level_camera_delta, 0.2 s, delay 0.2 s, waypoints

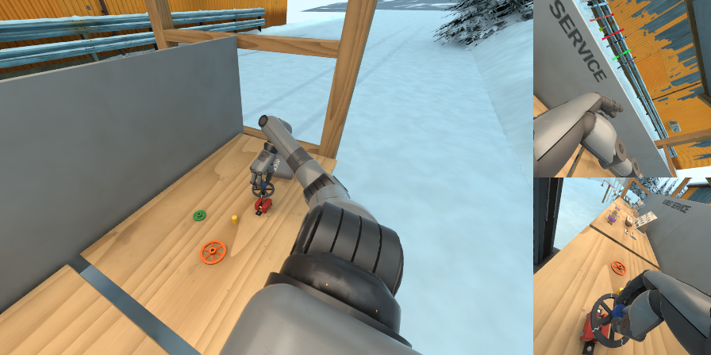R -12 562 617, 0 100 -1, -72 0 -69, 21, tips 17 28 123, 25 66 124, 6 65 124, -14 43 57. L -577 77 -138, 18 -9 98, 93 -30 -20, 96, tips 17 13 122, 29 -106 123, 6 -107 125, -18 -107 121. Base. Head -62 41. Camera 706, 0 65 76, 100 0 0

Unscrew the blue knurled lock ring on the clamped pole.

R498499498500586499506t500498500i500503500m500504500r500498500 L500500499500500500500t500500500 B500500500
